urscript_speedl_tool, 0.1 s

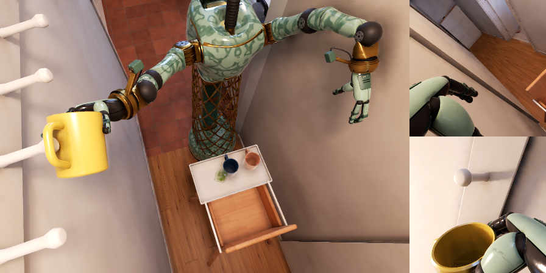R -203 361 162, 14 -55 -82, -99 -3 -15, 75, tips 13 -6 105, 16 86 105, 3 79 106. L 417 600 358, 0 100 0, -30 0 95, 81, tips 13 10 103, 18 -89 104, 3 -90 105. Camera 1974, 1 92 40, 100 -2 0

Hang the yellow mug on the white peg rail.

speedl(in_tool([-0.006, 0.025, 0.000, 0.00, 0.00, 0.00]), a=5) # right
rq_move(66) # right
set_thumb([0.000, 0.000, 0.000]) # right
set_index([0.000, 0.000, 0.000]) # right
set_middle([0.000, 0.000, 0.000]) # right
speedl(in_tool([0.000, 0.000, 0.000, 0.00, 0.00, 0.00]), a=5) # left
rq_move(0) # left
set_thumb([0.000, 0.000, 0.000]) # left
set_index([0.000, 0.000, 0.000]) # left
set_middle([0.000, 0.000, 0.000]) # left
